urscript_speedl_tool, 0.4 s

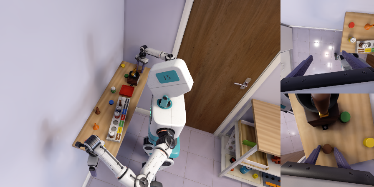R 108 1312 1447, -8 99 -9, -78 0 62, 58. L -155 1100 395, 0 100 0, 7 0 100, 128. Base. Camera 1335, 7 76 65, 100 -9 0

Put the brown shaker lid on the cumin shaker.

speedl(in_tool([-0.002, -0.001, 0.016, 0.00, 0.00, 0.00]), a=5) # right
rq_move(187) # right
speedl(in_tool([0.000, 0.000, 0.000, 0.00, 0.00, 0.00]), a=5) # left
rq_move(0) # left
set_base([0.000, 0.000, 0.000])
